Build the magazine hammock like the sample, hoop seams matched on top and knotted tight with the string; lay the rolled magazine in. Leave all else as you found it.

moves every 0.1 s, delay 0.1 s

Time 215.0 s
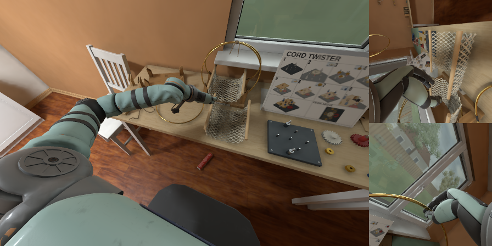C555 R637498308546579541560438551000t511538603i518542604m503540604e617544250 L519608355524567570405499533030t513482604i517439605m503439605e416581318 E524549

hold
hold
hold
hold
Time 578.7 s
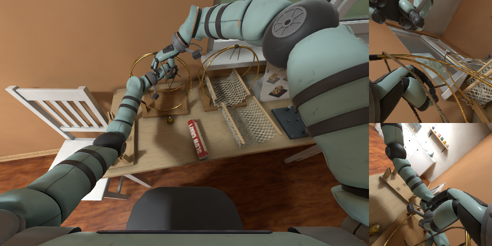C557 R480583359486599498402486487031t513517604i518561605m503561605e544525304 L491601387571550550459587471000t515468591i516457592m505462553e440598289 E500550

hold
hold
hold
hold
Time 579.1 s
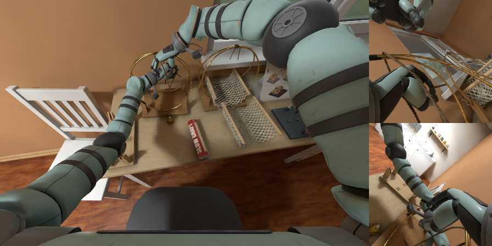C557 R480583359486599498402486487031t513517604i518561605m503561605e544525304 L491601387571550550459587471000t515468591i516457592m505462553e440598289 E500550

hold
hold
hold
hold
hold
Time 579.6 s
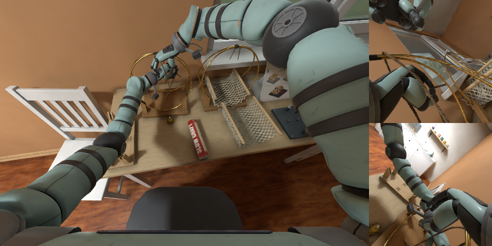C557 R480583359486599498402486487031t513517604i518561605m503561605e544525304 L491601387571550550459587471000t515468591i516457592m505462553e440598289 E500550

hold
R501498498500501500500
R504496495499504501500t500505500i500495500m500496500
R509493490499508503500
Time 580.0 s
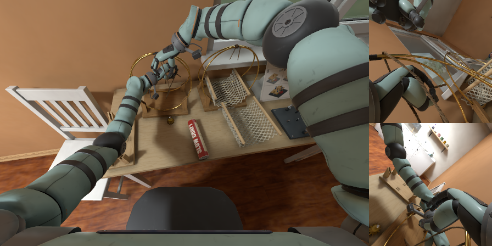C557 R480583359486599498402486488031t513517604i518561605m503561605e544525304 L491601387571550550459587471000t515468591i516457592m505462553e440598289 E500550

R513490487499512505500m500496500
R515488484498515506500t500504500i500496500m500496500
R516488483497516506500t500503500i500497500m500496500
R516488484497516506500t500501500i500499500m501500500
